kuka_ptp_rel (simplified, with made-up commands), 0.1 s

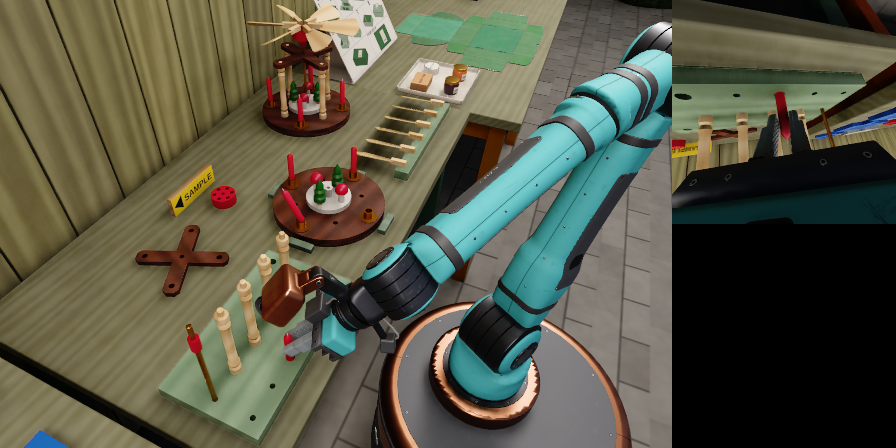R joints -75 -24 137 -44 36 65, 266 417 69, 54 45 -71, -64 77 0, 16. Camera -76 694 742, 49 -54 -68, -75 -67 0

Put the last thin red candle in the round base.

GRIP(7.8)
